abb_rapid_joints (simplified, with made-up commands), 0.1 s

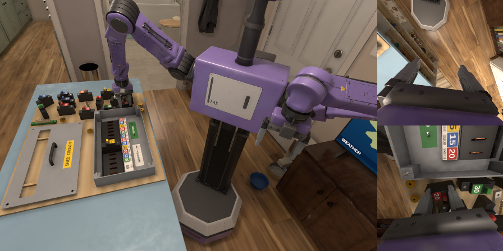R joints 143 26 -74 130 74 -38 3, 114 -553 891, 0 0 -100, 80 -61 0, 39. L joints 148 65 67 137 -14 -116 108, 300 197 1135, 0 0 -100, 0 100 0, 94. Torso joints 765. Base. Camera 806 108 1562, -70 -28 -66, -44 89 9
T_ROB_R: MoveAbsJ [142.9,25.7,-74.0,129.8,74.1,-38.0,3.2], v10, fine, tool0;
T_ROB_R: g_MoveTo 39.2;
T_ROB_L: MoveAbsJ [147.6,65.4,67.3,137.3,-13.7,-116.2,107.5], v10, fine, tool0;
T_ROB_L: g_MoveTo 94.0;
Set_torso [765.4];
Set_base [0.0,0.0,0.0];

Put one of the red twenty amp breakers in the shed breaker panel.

T_ROB_R: MoveAbsJ [144.7,18.9,-78.3,131.7,68.8,-43.5,10.3], v300, fine, tool0;
T_ROB_R: g_MoveTo 28.9;
T_ROB_L: MoveAbsJ [147.6,65.8,67.2,137.3,-13.8,-116.4,107.4], v20, fine, tool0;
Set_base [0.2,0.0,0.0];
